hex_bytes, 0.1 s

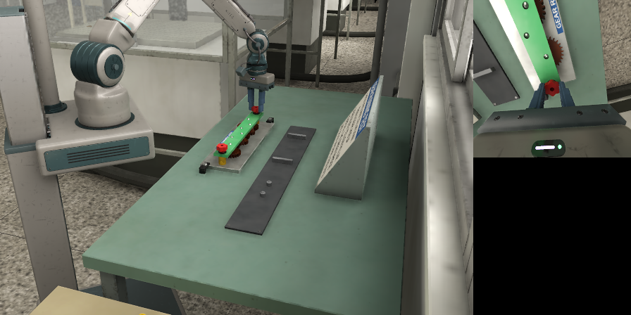R 65 561 1568, 0 100 0, -84 0 55, 27. Base. Camera 632, 0 43 90, 100 0 0

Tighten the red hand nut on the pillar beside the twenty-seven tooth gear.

800800800800800800FEF800800800
